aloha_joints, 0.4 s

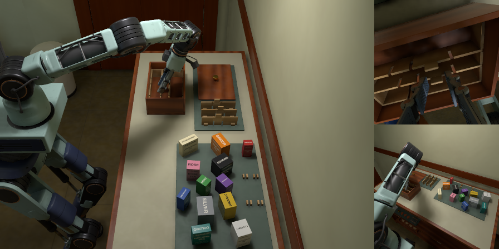R joints -7 70 48 69 -31 76 -128, 445 331 79, -40 0 -91, -1 -100 0, 36. Torso joints 369. Base. Camera 528 -906 1077, 1 71 -71, 100 -1 1
[-0.130, 1.218, 0.837, 1.201, -0.537, 1.330, -2.238, 0.26, 0.369, 0.000, 0.000, 0.000]

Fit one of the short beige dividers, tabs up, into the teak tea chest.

[-0.123, 1.177, 0.852, 1.200, -0.517, 1.369, -2.237, 0.26, 0.369, 0.000, 0.000, 0.000]
